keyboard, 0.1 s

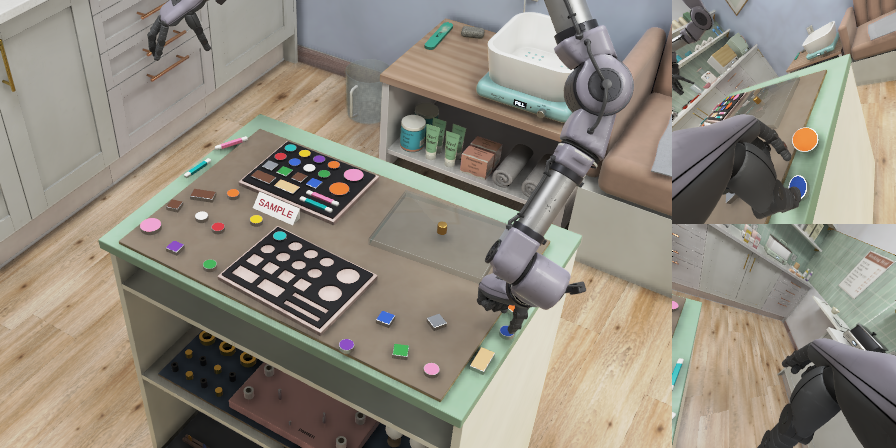R -353 1012 1794, 0 100 0, -96 0 -29, 96, tips 15 -12 123, 26 105 124, 5 106 125, -16 106 122, -40 102 103. L 321 1188 1119, 0 100 0, 29 0 -96, 21, tips 15 -21 124, 23 -71 125, 5 -44 74, -11 -40 66, -27 -38 60. Base. Camera 1222, 0 65 76, 100 0 0

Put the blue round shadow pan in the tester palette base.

L> s1
